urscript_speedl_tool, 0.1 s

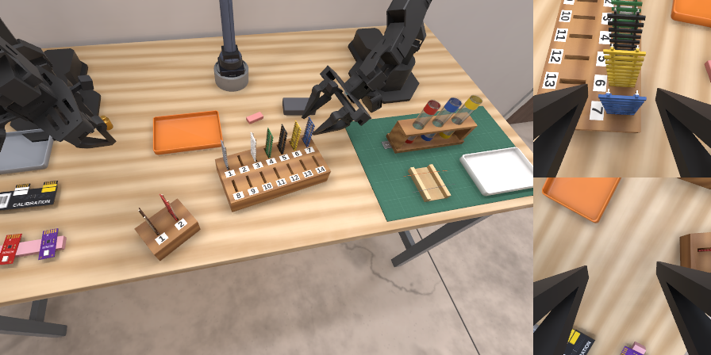R -266 399 326, 23 95 21, 69 0 -73, 50. L 130 478 439, -63 73 -26, -37 1 93, 50. Camera 588, 5 85 52, 100 -6 0

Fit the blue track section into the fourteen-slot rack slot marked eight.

speedl(in_tool([0.000, 0.000, 0.000, 0.00, 0.00, 0.00]), a=5) # right
rq_move(61) # right
speedl(in_tool([-0.007, -0.001, 0.002, 0.00, -0.03, -0.07]), a=5) # left
rq_move(100) # left
